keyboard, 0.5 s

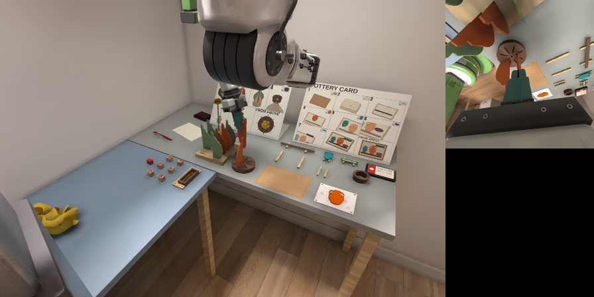R 55 482 899, 22 94 -26, 78 -1 62, 2. Base. Camera 1452, -2 55 83, 100 4 0

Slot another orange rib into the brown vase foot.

> a30 f37 s26 q16 x2
